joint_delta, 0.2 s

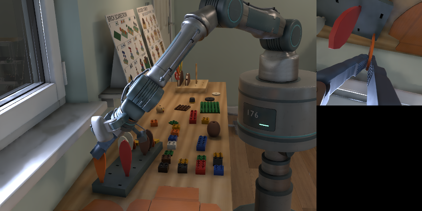R joints -2 67 59 -53 46 98, 829 -113 128, 32 -56 -76, 87 49 0, 5. Torso joints 193. Base. Camera 1299 702 569, -63 -71 -31, -74 67 -4

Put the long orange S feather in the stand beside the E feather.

R492486532486485514495 B500500500
